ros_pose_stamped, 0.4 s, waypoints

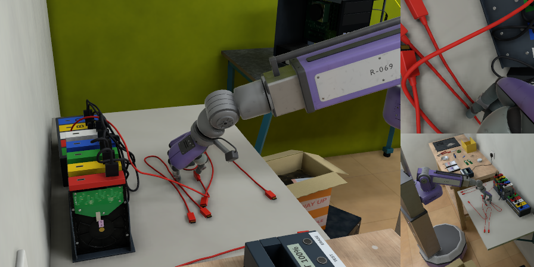R 467 -383 23, -45 -38 -81, 87 -37 -32, 16, tips 15 27 122, 14 81 123, 7 36 86, -9 32 78, -18 32 70. Base. Camera 1020 437 604, -52 -74 -43, -82 57 2
pose: {position: {x: 0.4666, y: -0.3835, z: 0.0232}, orientation: {x: 0.769, y: 0.559, z: -0.310, w: 0.020}}
gripper: {position: 0.0161}
thumb: {thumb_x: 0.0151, thumb_y: 0.0274, thumb_z: 0.1219}
index: {index_x: 0.0138, index_y: 0.0807, index_z: 0.1228}
middle: {middle_x: 0.0066, middle_y: 0.0362, middle_z: 0.0863}
ring: {ring_x: -0.0088, ring_y: 0.0317, ring_z: 0.0783}
little: {little_x: -0.0181, little_y: 0.0319, little_z: 0.0701}
base: {forward: 0.0000, left: 0.0000, turn_left: 0.000}

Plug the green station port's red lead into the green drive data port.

pose: {position: {x: 0.4670, y: -0.3770, z: 0.0254}, orientation: {x: 0.774, y: 0.529, z: -0.321, w: 0.135}}
gripper: {position: 0.0169}
thumb: {thumb_x: 0.0153, thumb_y: 0.0273, thumb_z: 0.1220}
index: {index_x: 0.0144, index_y: 0.0774, index_z: 0.1227}
middle: {middle_x: 0.0066, middle_y: 0.0359, middle_z: 0.0863}
ring: {ring_x: -0.0091, ring_y: 0.0315, ring_z: 0.0773}
little: {little_x: -0.0176, little_y: 0.0323, little_z: 0.0702}
